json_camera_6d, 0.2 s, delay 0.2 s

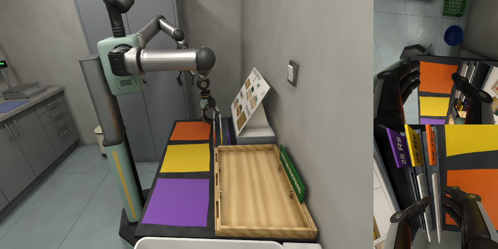R 152 -29 1274, 26 87 42, -96 18 22, 21, tips 0 -20 145, 23 19 146, 0 19 146, -23 19 146. L 0 -294 1482, 11 88 46, 99 -5 -15, 65, tips 0 42 145, 23 -40 147, 0 -40 147, -23 -40 147. Base. Camera 682, -11 -88 -45
{"right": {"position": [0.152, -0.029, 1.274], "rotation": [-0.111, 0.461, -0.881, -0.960, 0.181, 0.216], "gripper": 0.021, "thumb": [0.000, -0.020, 0.145], "index": [0.023, 0.019, 0.146], "middle": [0.000, 0.019, 0.146], "ring": [-0.023, 0.019, 0.146]}, "left": {"position": [0.000, -0.294, 1.482], "rotation": [0.109, -0.467, 0.878, 0.987, -0.050, -0.149], "gripper": 0.065, "thumb": [0.000, 0.042, 0.145], "index": [0.023, -0.040, 0.147], "middle": [0.000, -0.040, 0.147], "ring": [-0.023, -0.040, 0.147]}, "base": [0.000, 0.000, 0.000]}

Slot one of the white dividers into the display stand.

{"right": {"position": [0.153, -0.032, 1.282], "rotation": [-0.111, 0.466, -0.878, -0.960, 0.178, 0.216], "gripper": 0.021, "thumb": [0.000, -0.021, 0.145], "index": [0.023, 0.019, 0.146], "middle": [0.000, 0.019, 0.146], "ring": [-0.023, 0.019, 0.146]}, "left": {"position": [0.000, -0.294, 1.481], "rotation": [0.109, -0.467, 0.878, 0.987, -0.051, -0.150], "gripper": 0.064, "thumb": [0.000, 0.042, 0.145], "index": [0.023, -0.040, 0.147], "middle": [0.000, -0.040, 0.147], "ring": [-0.023, -0.040, 0.147]}, "base": [0.000, 0.000, 0.000]}
